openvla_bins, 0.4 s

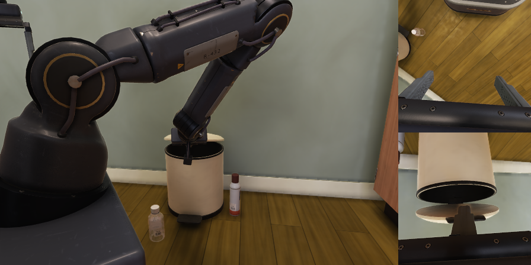R -36 41 870, -4 30 95, -100 4 -6, 0. L -485 -185 603, 2 97 26, -87 14 -47, 110. Camera 588, -2 -97 -26

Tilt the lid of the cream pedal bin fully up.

132 54 142 128 128 128 1 128 128 128 128 128 128 255
